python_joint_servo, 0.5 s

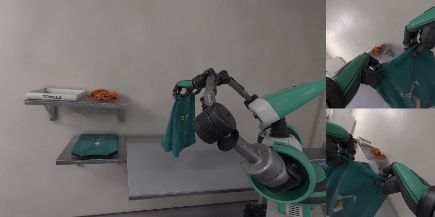R joints 147 46 -89 101 82 -70 58, 560 -90 1243, 40 21 -89, 90 9 43, 2, tips 16 45 122, 23 61 126, 4 62 125, -13 59 121, -28 56 109. L joints 144 39 -86 102 76 -72 65, 554 41 1241, 43 -21 -88, -89 8 -46, 1, tips 19 -43 122, 23 -60 126, 3 -59 126, -13 -52 122, -28 -54 109. Torso joints 159. Base. Camera 123 886 1354, 52 -83 -19, -83 -54 9
right.servo_j([2.560, 0.796, -1.547, 1.769, 1.425, -1.223, 1.017])
right.gripper.move(0.002)
right.move_thumb(0.016, 0.045, 0.122)
right.move_index(0.023, 0.061, 0.126)
right.move_middle(0.004, 0.062, 0.125)
right.move_ring(-0.013, 0.059, 0.121)
right.move_little(-0.028, 0.056, 0.109)
left.servo_j([2.519, 0.681, -1.495, 1.775, 1.324, -1.263, 1.143])
left.gripper.move(0.001)
left.move_thumb(0.019, -0.043, 0.122)
left.move_index(0.023, -0.060, 0.126)
left.move_middle(0.003, -0.059, 0.126)
left.move_ring(-0.013, -0.052, 0.122)
left.move_little(-0.028, -0.054, 0.109)
torso.move(0.159)
base.move(0.000, 0.000, 0.000)

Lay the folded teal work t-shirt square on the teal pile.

right.servo_j([2.556, 0.739, -1.546, 1.768, 1.379, -1.222, 1.079])
right.gripper.move(0.000)
right.move_thumb(0.019, 0.069, 0.109)
right.move_index(0.020, 0.041, 0.118)
right.move_middle(0.004, 0.051, 0.121)
right.move_ring(-0.013, 0.057, 0.120)
left.servo_j([2.503, 0.754, -1.482, 1.810, 1.319, -1.243, 1.095])
left.gripper.move(0.000)
left.move_thumb(0.020, -0.069, 0.108)
left.move_index(0.020, -0.040, 0.118)
left.move_middle(0.004, -0.048, 0.121)
